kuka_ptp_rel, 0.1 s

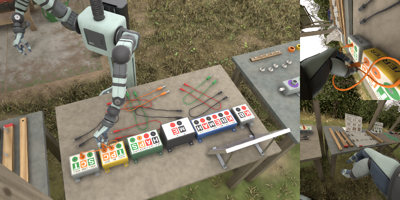R joints 157 16 -73 126 -72 -21 -20, 351 -370 253, 6 54 -84, 99 -11 0, 14, tips 12 21 105, 13 58 105, 5 36 63, -9 34 56. L joints 124 18 -8 94 -20 23 -82, 636 331 102, 52 46 -72, -68 73 -3, 4, tips 14 -27 105, 13 -51 106, 6 -38 53, -9 -36 47. Torso joints 715. Base. Camera 993 780 1238, -53 -25 -81, -43 90 0

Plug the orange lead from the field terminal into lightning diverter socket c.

R: GRIP(13.9)
L: PTP_REL {A1 -0.32, A2 0.16, A3 0.02, A4 -0.02, A5 -0.37, A6 0.50, A7 -0.26}
L: GRIP(0.0)
